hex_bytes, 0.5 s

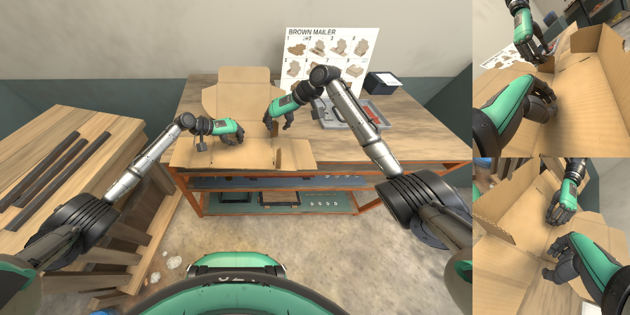R 157 411 441, 17 97 17, -98 14 14, 34, tips 15 22 124, 21 70 125, 4 71 125, -12 71 122, -27 74 109. L 0 475 423, 32 94 14, -88 35 -33, 9, tips 15 -37 122, 21 -61 125, 4 -61 125, -13 -62 122, -27 -63 109. Base. Head 0 46. Camera 495, 0 81 59, 100 0 0

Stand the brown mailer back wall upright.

83B852926800800800D098118977D98007B27EF8017DB7F38008008007FF7E8800800800800800800800A358027F080B800800800800800800800800800800800800800800800800800
